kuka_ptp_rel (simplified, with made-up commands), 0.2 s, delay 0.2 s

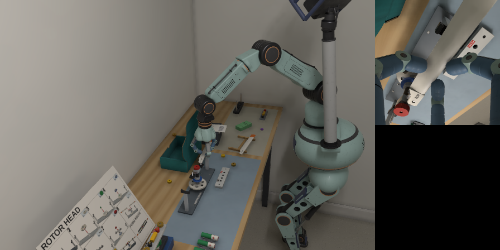R joints -42 40 80 -8 53 -136, 430 393 122, 2 0 -100, -100 -4 -2, 25, tips 0 -23 133, 17 10 131, -17 10 131. Torso joints 271. Base. Camera -10 1701 1040, 32 -81 -48, -94 -34 -6

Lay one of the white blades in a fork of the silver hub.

PTP_REL {A1 0.01, A2 0.11, A3 0.00, A4 -0.01, A5 -0.11, A6 0.01}
GRIP(10.7)
